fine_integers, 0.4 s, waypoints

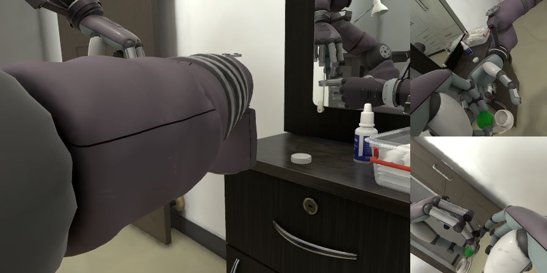R 542 -215 701, -18 98 0, 98 18 0, 53, tips 15 -6 140, 15 89 140, 6 35 80, -9 32 71, -23 32 62. L 554 -194 715, -2 -3 -100, -35 94 -2, 23, tips 15 -23 139, 24 -60 140, 6 -61 140, -9 -37 57, -23 -35 52. Camera 92 -680 789, 81 54 -21, 55 -84 -4
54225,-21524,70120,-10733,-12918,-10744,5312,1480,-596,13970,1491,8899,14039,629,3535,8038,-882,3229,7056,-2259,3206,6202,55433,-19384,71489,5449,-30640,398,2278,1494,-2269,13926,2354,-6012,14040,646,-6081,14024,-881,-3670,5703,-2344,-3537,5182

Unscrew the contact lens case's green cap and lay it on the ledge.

53759,-19425,70704,-10736,-12917,-10745,5325,1474,-594,13907,1496,8988,14039,631,3536,8049,-881,3229,7066,-2257,3206,6210,55433,-19388,71491,5451,-30641,397,778,1534,-3484,13629,2257,-5515,13900,630,-5451,13786,-879,-3674,5696,-2326,-3487,5227
